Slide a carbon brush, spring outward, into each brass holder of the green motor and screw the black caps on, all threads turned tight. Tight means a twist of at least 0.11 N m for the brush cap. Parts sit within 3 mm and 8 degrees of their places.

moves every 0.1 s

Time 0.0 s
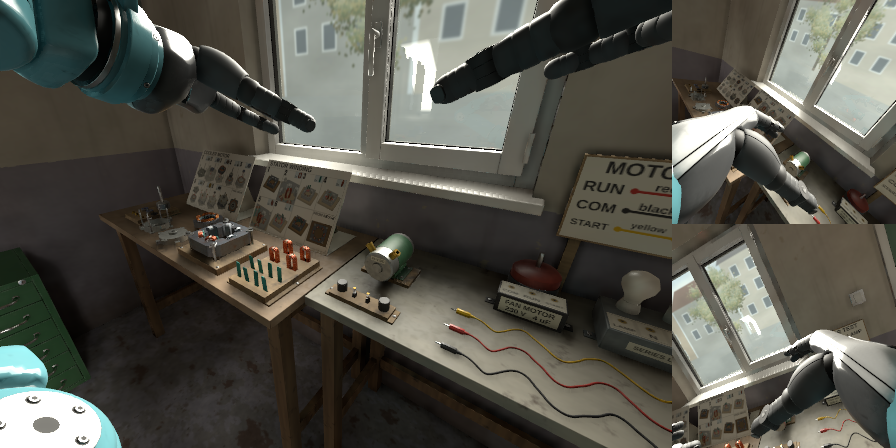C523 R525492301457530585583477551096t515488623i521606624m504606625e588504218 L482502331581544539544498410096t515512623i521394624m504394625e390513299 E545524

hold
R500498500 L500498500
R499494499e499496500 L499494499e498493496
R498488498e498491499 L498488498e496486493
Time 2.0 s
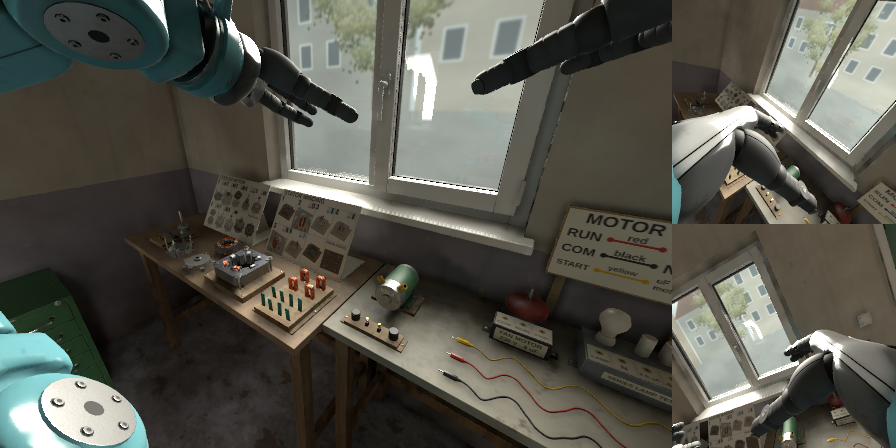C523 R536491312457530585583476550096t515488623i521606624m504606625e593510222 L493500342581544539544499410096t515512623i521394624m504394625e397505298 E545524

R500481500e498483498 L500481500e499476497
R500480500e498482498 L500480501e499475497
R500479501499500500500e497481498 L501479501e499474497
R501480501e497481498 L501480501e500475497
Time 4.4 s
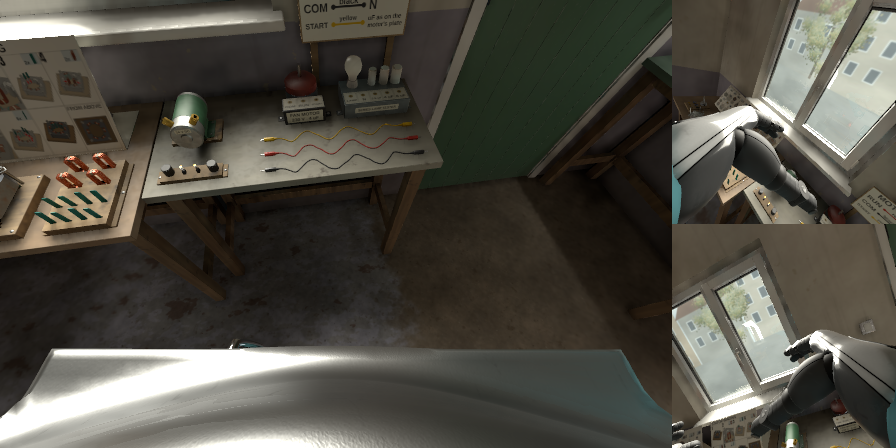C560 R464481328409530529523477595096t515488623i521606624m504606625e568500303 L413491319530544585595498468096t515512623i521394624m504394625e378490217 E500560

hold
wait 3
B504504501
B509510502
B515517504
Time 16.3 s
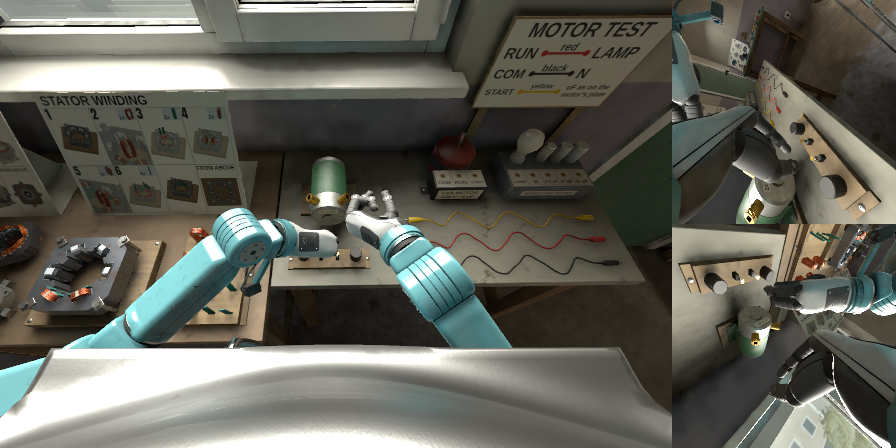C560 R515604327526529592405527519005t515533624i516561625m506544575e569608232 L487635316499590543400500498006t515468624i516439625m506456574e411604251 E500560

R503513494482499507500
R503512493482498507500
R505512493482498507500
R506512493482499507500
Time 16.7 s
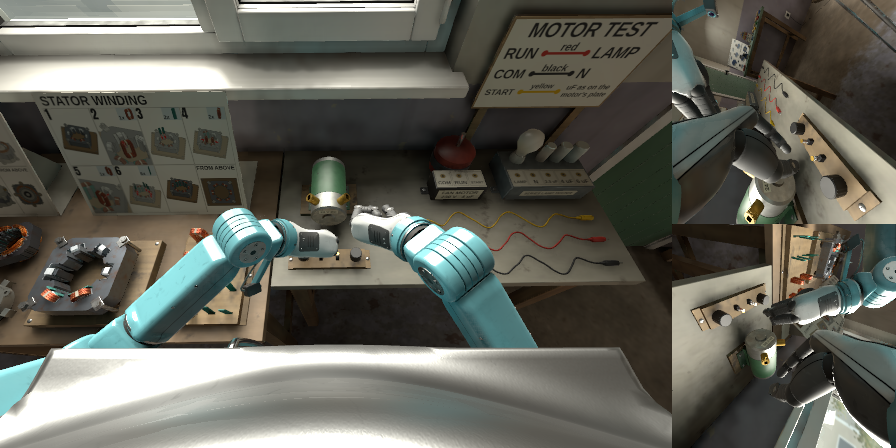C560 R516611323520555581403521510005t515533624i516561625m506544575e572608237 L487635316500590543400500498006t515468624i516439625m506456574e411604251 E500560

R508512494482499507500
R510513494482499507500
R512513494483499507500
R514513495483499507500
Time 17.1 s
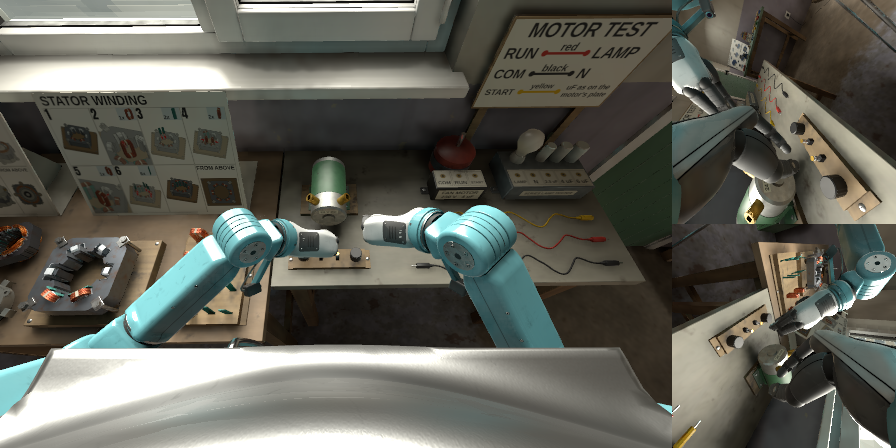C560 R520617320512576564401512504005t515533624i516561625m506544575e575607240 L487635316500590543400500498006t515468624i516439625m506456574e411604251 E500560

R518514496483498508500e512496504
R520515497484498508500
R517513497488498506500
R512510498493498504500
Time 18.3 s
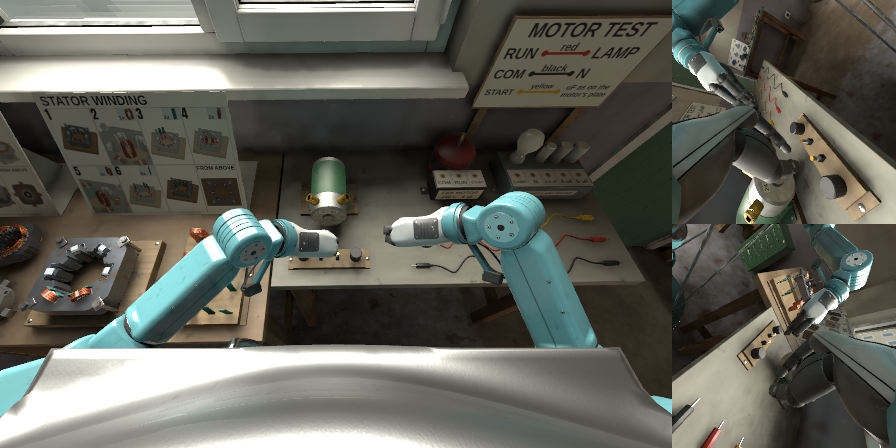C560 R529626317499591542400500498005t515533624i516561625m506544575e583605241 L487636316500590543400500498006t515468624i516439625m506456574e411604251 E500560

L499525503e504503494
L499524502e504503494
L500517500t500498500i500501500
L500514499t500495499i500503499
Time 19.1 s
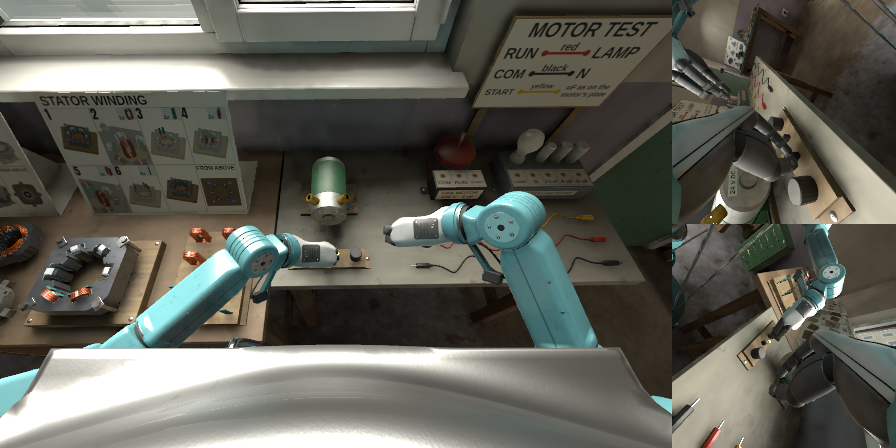C560 R529625317499591542400500498005t515533624i516561625m506544575e583605241 L487650317499590543400500498000t515463623i516443624m506456573e413605248 E500560

L501504500t500497499i500502499m500500499
Lt501493498i501506498m500500497
Lt501493498i501506498
Lm500500497
Lm500500497
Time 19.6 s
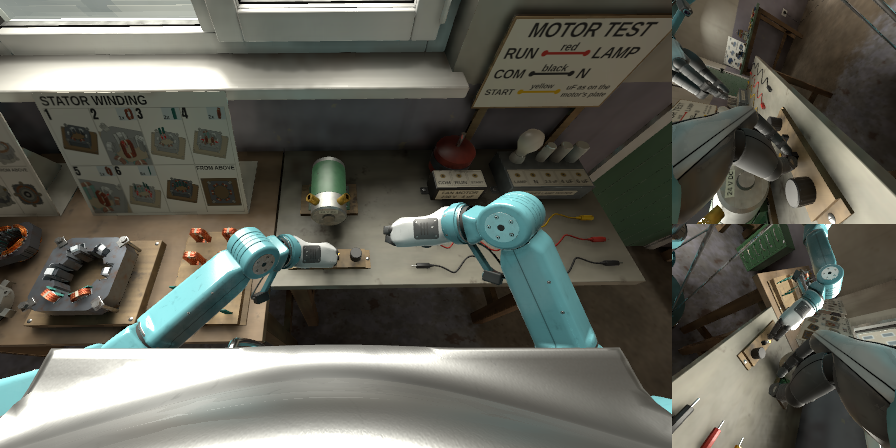C560 R529625317499591542400500498005t515533624i516561625m506544575e583605241 L487651317500590543400500498000t515463623i516444624m506456570e413605248 E500560

Li501506498m500500497
L500497500t501493498m500500497
L500493500m500500497
L499489500
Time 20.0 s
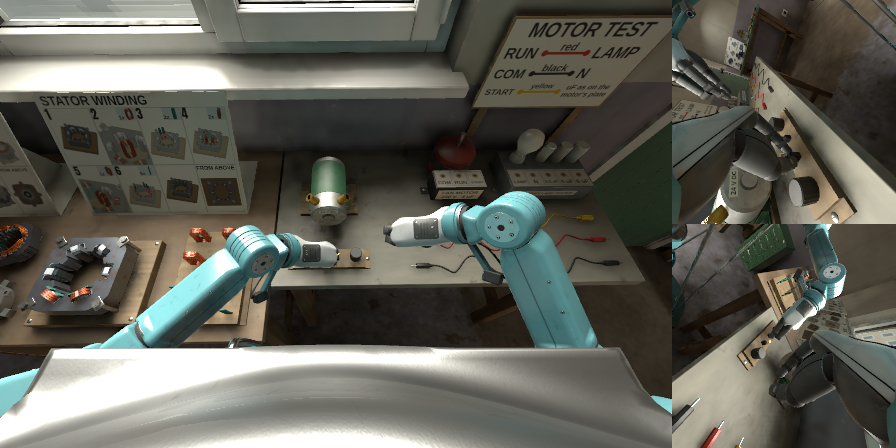C560 R529625317499591542400500498005t515533624i515561625m506544575e583605241 L487649317500591543400500498000t515462623i516444624m506456566e413605248 E500560

L500486500m500500497
L500488500
L500491500
hold
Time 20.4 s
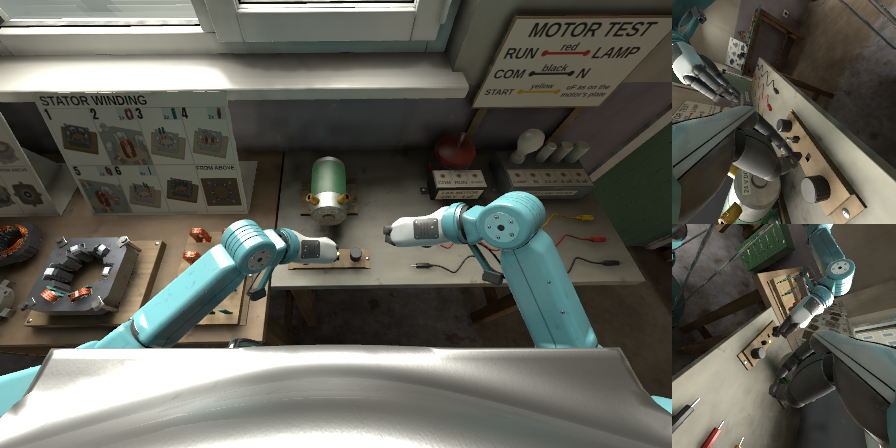C560 R529625317499591542400500498005t515533624i516561625m506544575e583605241 L487644317500590543400500498000t515462623i516444624m506456563e412604249 E500560

hold
L500500501
hold
L500497500
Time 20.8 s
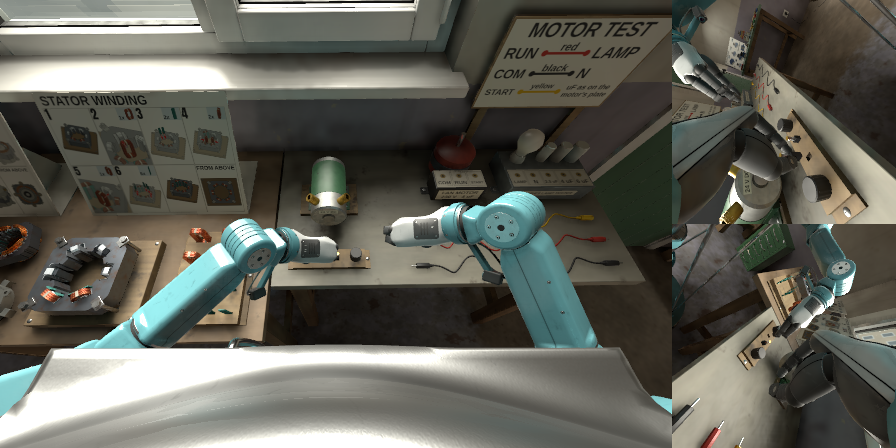C560 R529625317499591542400500498005t515533624i516561625m506544575e583605241 L487644317499591543400500498000t515462623i516444624m506456563e412604249 E500560

L497483501500500495500
L494469505500500489500
L490465509499500484500
L486466513499500481500t501492498i501507498m500499499e478489501
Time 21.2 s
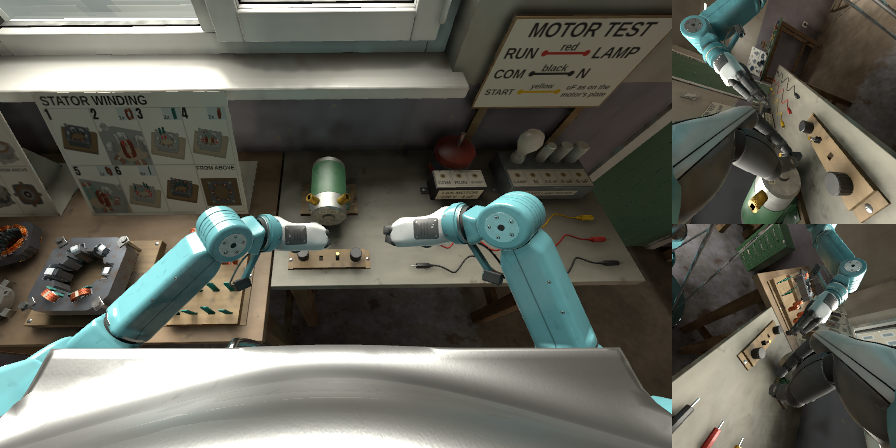C560 R529625317499591542400500498005t515533624i516561625m506544575e583605241 L484632320515590542402518498000t515462623i516444624m506456563e406602250 E500560

L482470518500500480500t501492497
R498501500 L480474522500500481500i501508497
R485503500 L477479525500500481500t501491497i501509497
R470506500 L476482527500500480500
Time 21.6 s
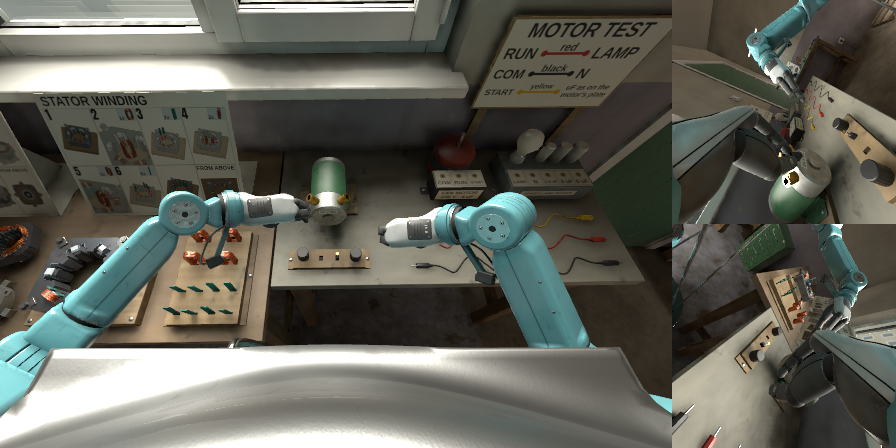C560 R525627317499591542400500498005t515533624i515561625m506544575e581605242 L476621329540582542411545498000t515462623i516444624m506455563e397597251 E500560

R459509500e471509506 L476485529500500480500
R455511500e467508505 L481488530500500481500
R455514500e475505507 L494499527500500485500
R458517500e490500513 L506510522501500489500
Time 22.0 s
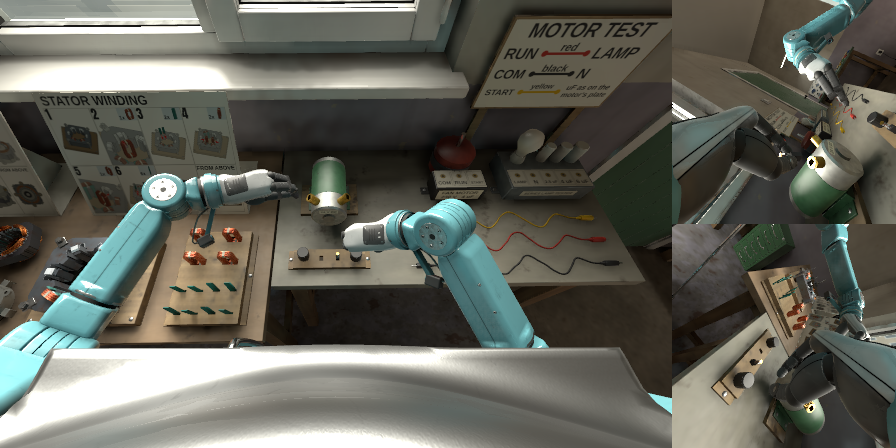C560 R506632317499591542400500498005t515533624i515561625m506544575e570608244 L471618341559569542425566498000t515462623i516444624m506455562e401598255 E500560

R467520500e498499513 L511514513
R476520500e500498510 L510512506500500499500
R485517499e502499507 L506508501
R493514500e504499504 L504505500
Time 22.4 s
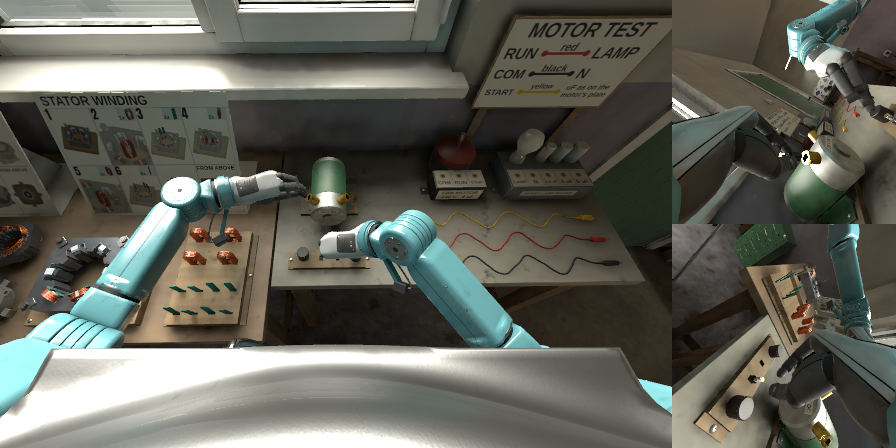C560 R497639317499591542400500498005t515533624i515561625m506544575e569608249 L475622344561567542427568499000t515462623i516444624m506455562e408600259 E500560

R498510500e503499502
R499506500 L501501500
R500503500
R500502500
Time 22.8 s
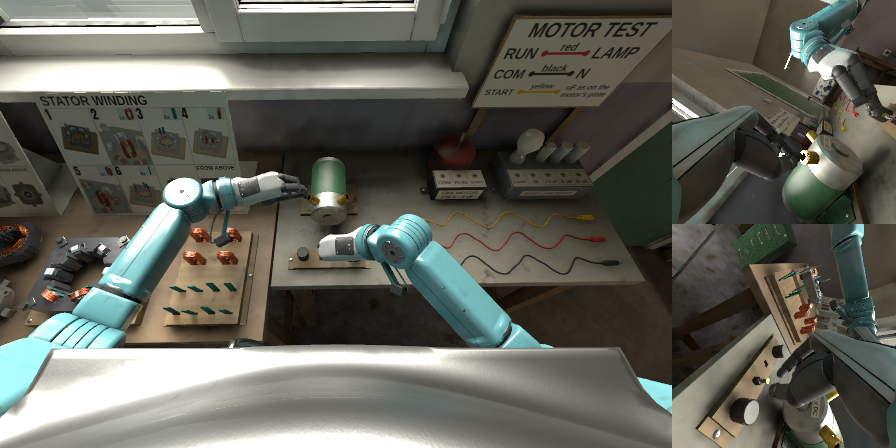C560 R497642317499591542400500498005t515533624i515561625m506544575e570607249 L475623344561567542426568498000t515462623i516444624m506455562e408600259 E500560

hold
hold
hold
R500504500 L501501500500500497500
R500508500 L501502500499499495500
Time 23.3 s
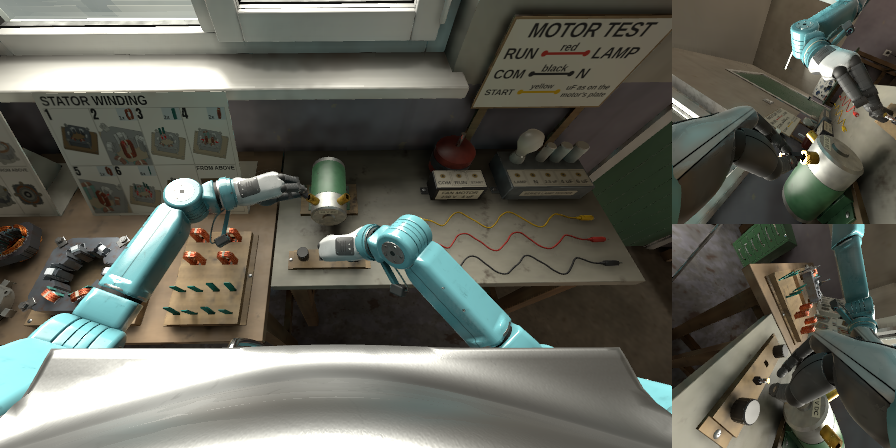C560 R497643317499591542400500498005t515533624i515561625m506544575e570607249 L475623344562566542427569499000t515462623i516444624m506455562e409601259 E500560

R500511500 L501503500
R500511500t500502500i500499500 L501503501500500499500
R500511499t500504499i500496499m500500499 L503503501
R500510499t500501500i500499500m500500499 L503503500
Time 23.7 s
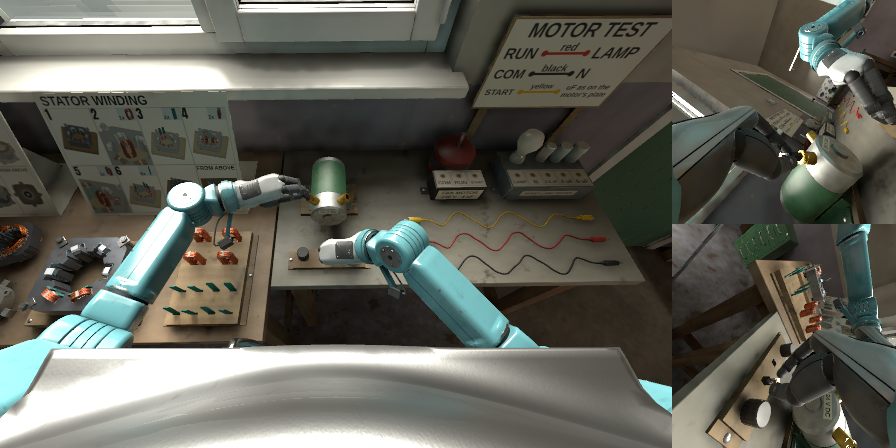C560 R497648317499591542400500498002t515534624i516560625m506544574e570608249 L476624344564565542430571498000t515462623i516444624m506455562e410601258 E500560

R500509500t500503499i500497499 L503503500
R500507500t501507498i501494498m500500497 L503504500
R500504500t501500500i500499500m500500501 L503503500
R500503500t500502499i500497499m500500499 L502502500
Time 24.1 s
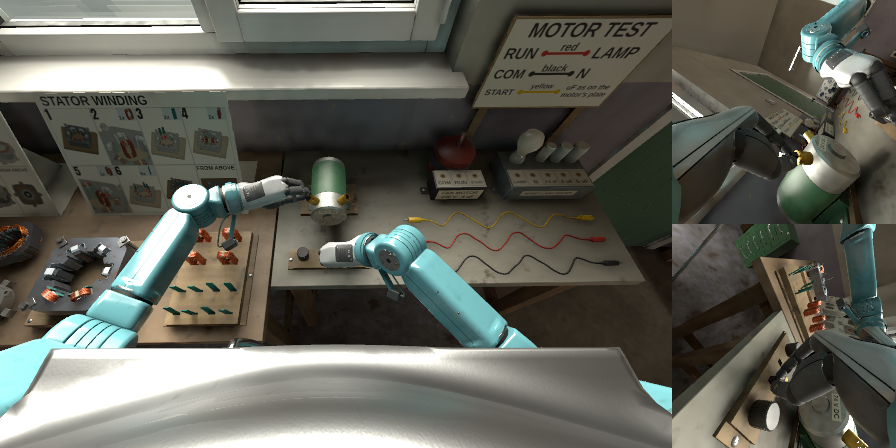C560 R496650317499591542400500498000t515537623i516557624m506544572e570608248 L478626344564565542430571498000t515462623i516444624m506455562e412602259 E500560

Rt500506498i501493498m500500497
Rt500508498m500500497 Lt501495499i501505498
Rt501507498i501493498m500500497 Lt501498500i500502499m500500501
Rt501507498m500500497 Lm500501502
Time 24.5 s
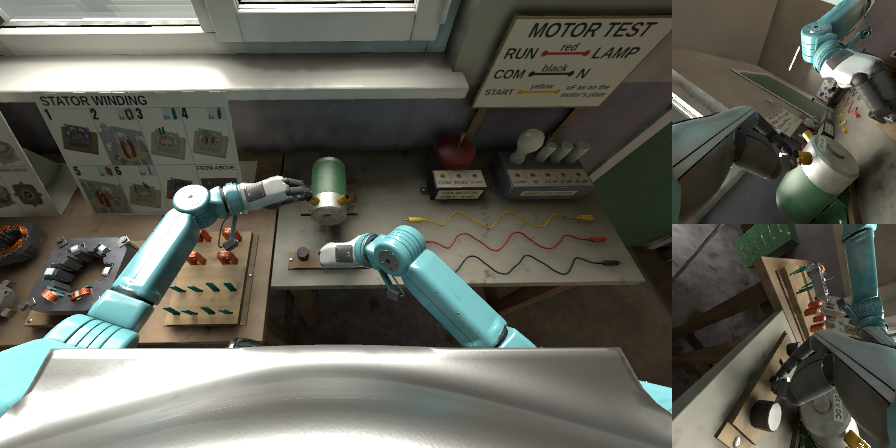C560 R497651317499591542400500498000t515537623i516556624m506544570e570608248 L478626344564565542430571498000t515463624i516443624m507455563e412602259 E500560

R500499500t501508498i501492497m500500497
R500497500m500500497 Lm500500502
R500493500i501491497m500500497
R500489500
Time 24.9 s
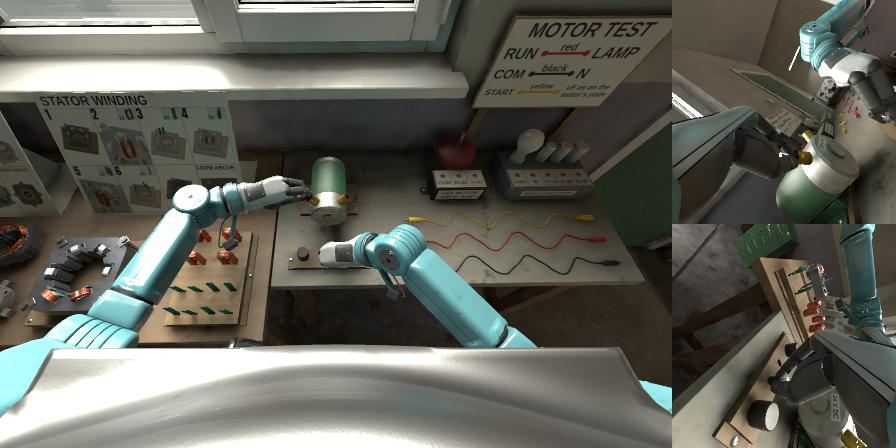C560 R496649317499591542400500498000t515537623i516556624m507544566e570608248 L478626344564565542430571498000t516463624i516443624m507455565e412602259 E500560

R500487500t501509497m500500497
R500488500
R500491500
R500495500
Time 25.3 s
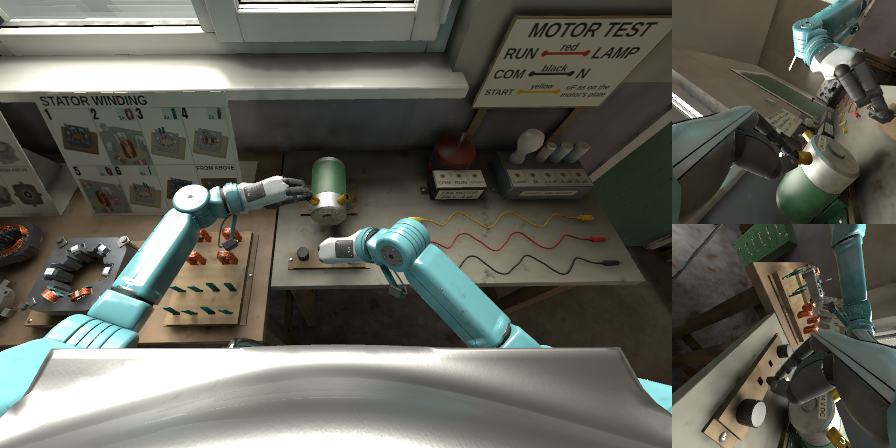C560 R496645317499591542400500498000t515537623i516556625m507544563e570607249 L478626344564565542430571498000t516463624i516443624m507455565e412602259 E500560

hold
hold
hold
R502483503500500506500 Lt500498500i500501500
R505467505500500511500e511498501 Lt500499500i500501500
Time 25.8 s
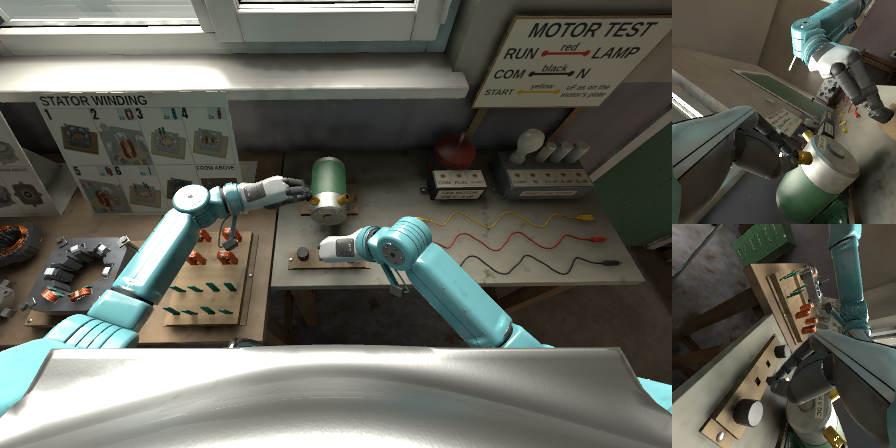C560 R497642317496591542400497498000t515537623i516556625m507544563e571607249 L478626344564565542430571498000t516463624i516443624m507455565e412602259 E500560

R510463509499500516500e515496501 Lt500501500i500499500
R514467513499500518500 Lt500502500i500498500
R517470519499500519500
R520474523499501519500 L499499500
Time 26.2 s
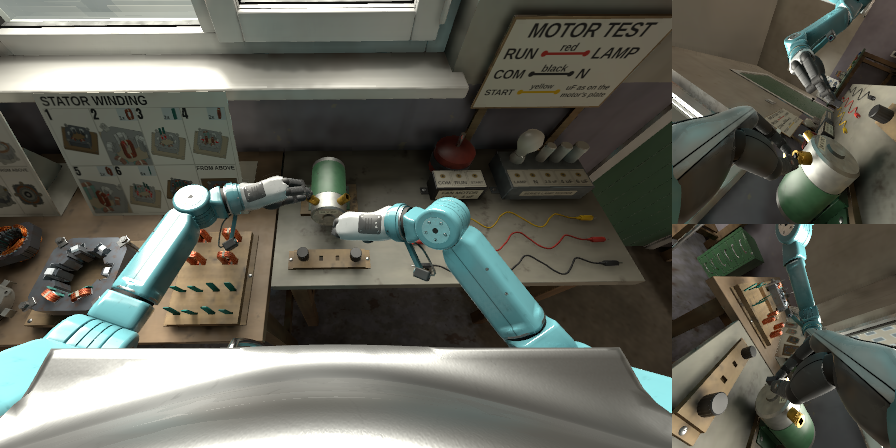C560 R500628322477588541403475498000t515537623i516556625m507544563e579605251 L478626344564565542430571498001t515464624i516441625m507455565e412602259 E500560

R522479526500501520500 L494493499498498501500t500503500m500500502
R523482527500500520500 L490487498496495502500i500499500
R522484529499500519500 L489486497493491503500m500502505
R518488531499501519500 L491487496491488504500i499499501m500501504
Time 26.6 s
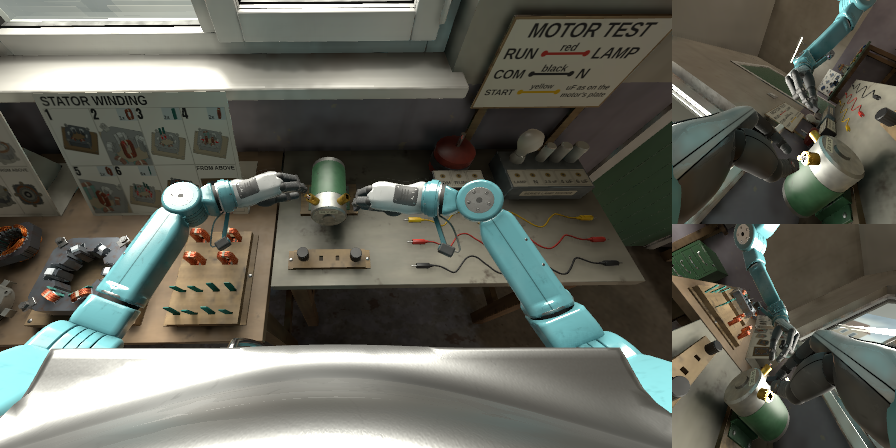C560 R509619333453578541414449499000t515537623i516556625m507544563e584602255 L475622343560568543428569491004t515467624i516440625m507455567e406601256 E500560

R506499528500501515500 L492488495490486504500i499499501
R494510522500500510500 L492488494489486504500m500500502
R488513512500500505500 L493488493489486503500m500500502
R490512505 L494487492490486503500m500500502
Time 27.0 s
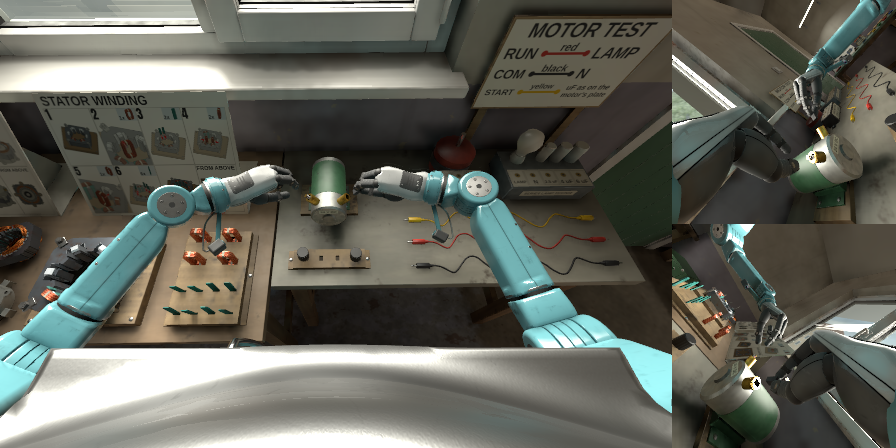C560 R509620344439568540426433500000t515537623i516556625m507544563e577603260 L470617341545579542429560463005t515467624i515439626m507457572e396596251 E500560

R493508501 L495488491490486504500m500500502
R496505500 L494489491489486504500m499500502
R498503500 L494491491489486504500
R499502500 L494492491490487504500m500500501
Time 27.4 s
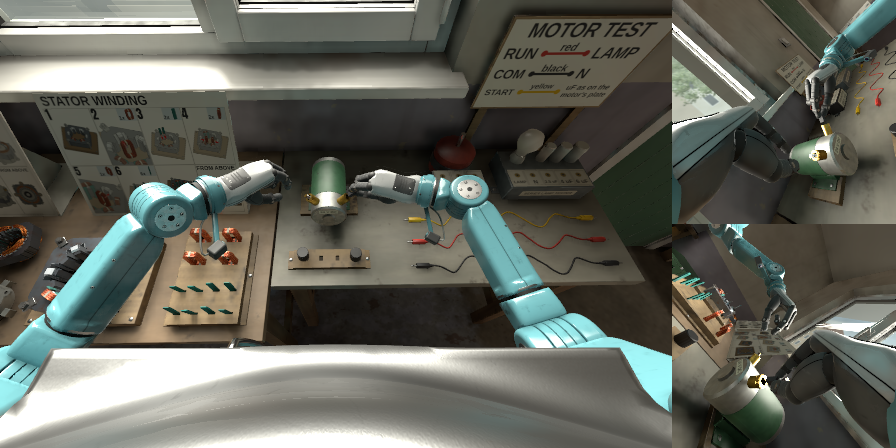C560 R507623345439568541426433500000t515537623i516556625m507544563e575603260 L467613336532587537435549441005t515467624i515439626m506457574e398598247 E500560

L495495494494491503500
L498498498498496501500
hold
hold
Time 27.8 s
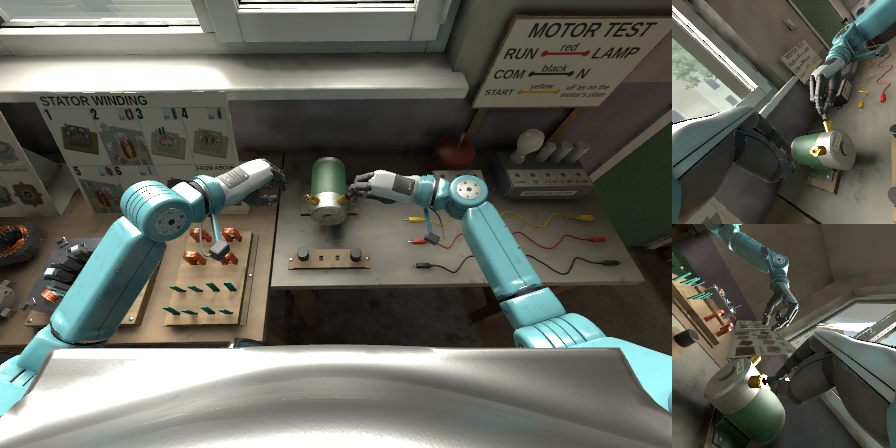C560 R507623345439568541426433500000t515537623i516556625m507544563e575603260 L466611335527590535440544434005t515467624i515439626m506457574e400600245 E500560

hold
R499501499499500500500
R499502499498500500500
R498503500
R498503500
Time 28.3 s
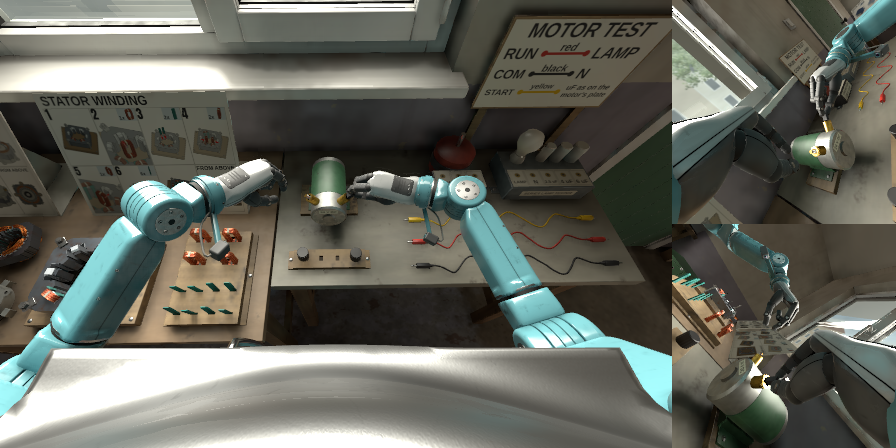C560 R506624344439569539426433501000t515537623i516556625m507544563e574603261 L466611335527590535440544434005t515467624i515439626m506457574e400600246 E500560

R497503500
R497503500
R497504500
R497504500
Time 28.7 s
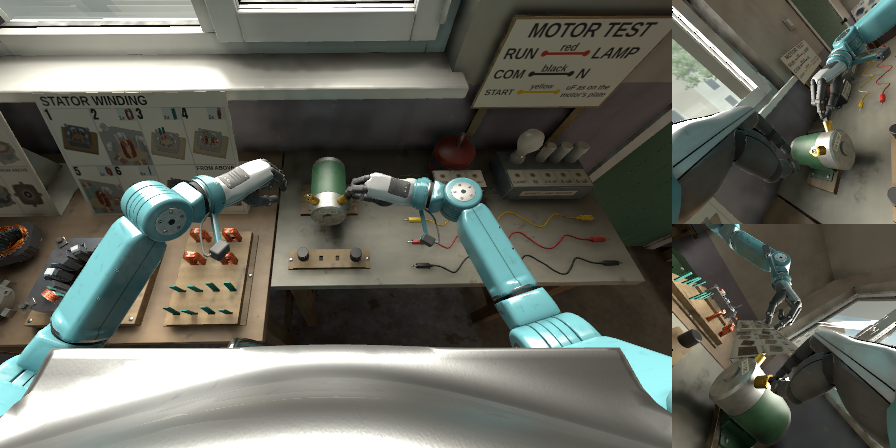C560 R505625344439569539426433501000t515537623i516556625m507544563e573604261 L466611335527590535440544434005t515467624i515439626m506457574e400600246 E500560

R498503500
hold
Rt502510497m500501499
hold
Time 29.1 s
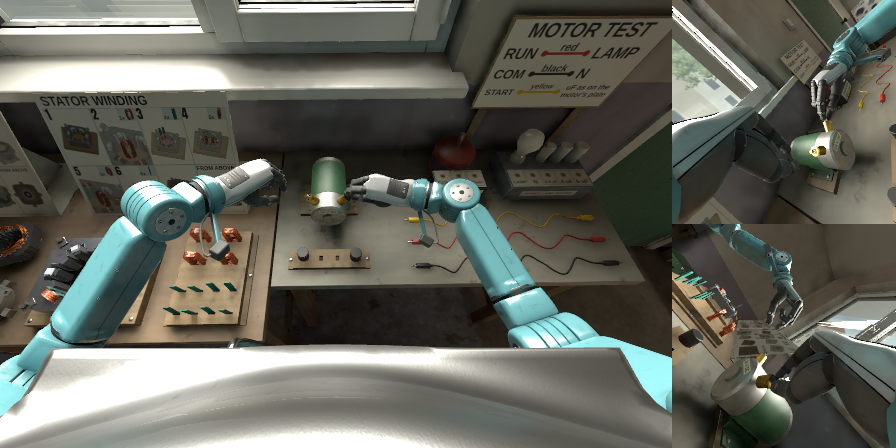C560 R505626344439569539426433501000t515538623i516556625m507545563e573604261 L466611335527590535440544434005t515467624i515439626m506457574e400600246 E500560

hold
Rt501505499i501495499
Rt499500500i500499500m500499501
Rt500499500i500501500
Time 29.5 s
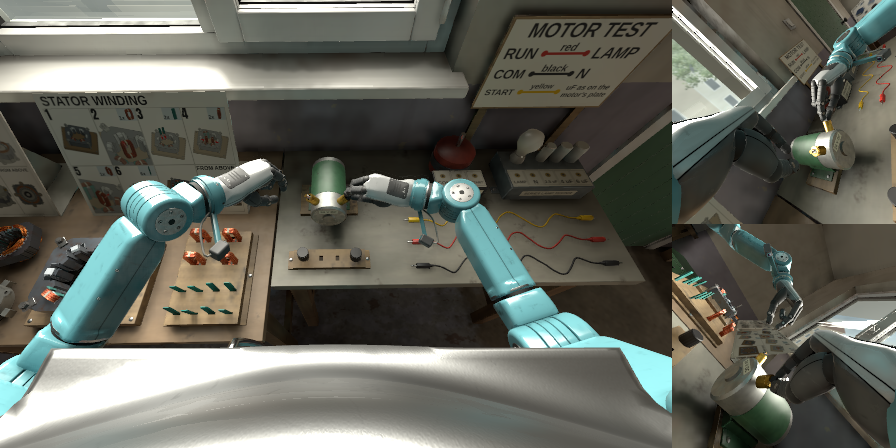C560 R505626344439569539426433501000t515537624i516557625m507544563e573604261 L466611335527590535440544434005t515467624i515439626m506457574e400600246 E500560

Rt500498500i500501500
Ri500502499
hold
hold
